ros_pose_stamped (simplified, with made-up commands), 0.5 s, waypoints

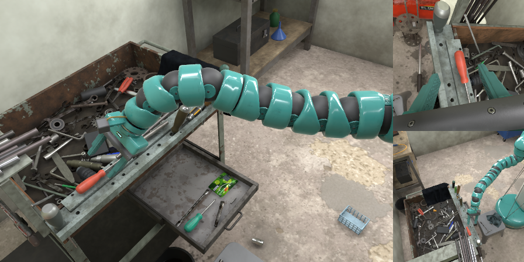R 802 228 559, 40 57 -72, 88 -4 47, 64. Camera 261 434 1136, 51 -51 -69, -76 -65 -8
pose: {position: {x: 0.8025, y: 0.2284, z: 0.5590}, orientation: {x: -0.615, y: -0.693, z: -0.375, w: 0.042}}
gripper: {position: 0.0644}

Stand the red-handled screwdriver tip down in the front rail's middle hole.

pose: {position: {x: 0.8158, y: 0.2429, z: 0.5365}, orientation: {x: -0.611, y: -0.697, z: -0.374, w: 0.041}}
gripper: {position: 0.0584}
